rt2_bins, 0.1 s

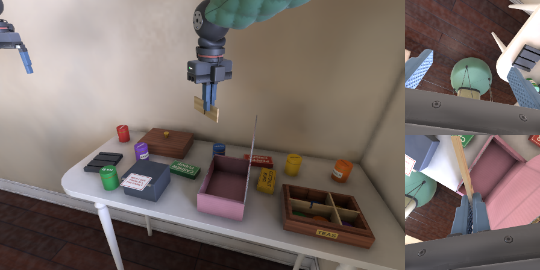R 523 -545 304, 1 0 -100, 51 -86 0, 4. L 750 156 351, 0 0 -100, 0 -100 0, 110. Base. Camera -24 -516 505, 88 -2 -47, -1 -100 1

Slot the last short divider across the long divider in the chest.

0 120 112 135 126 129 119 255 128 128 128 128 128 128 0 128 128 128
